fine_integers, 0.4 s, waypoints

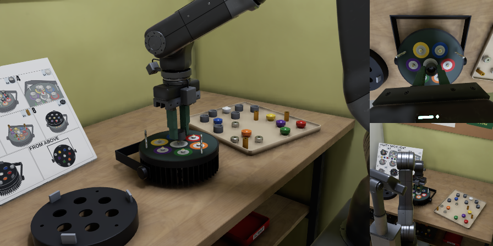R 507 99 101, 0 0 -100, 0 -100 0, 28. Base. Camera -49 677 414, 64 -69 -34, -74 -67 -4
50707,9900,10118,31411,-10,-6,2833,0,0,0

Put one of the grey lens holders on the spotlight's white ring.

50724,9990,8916,31411,-8,6,1,-1,21,-1
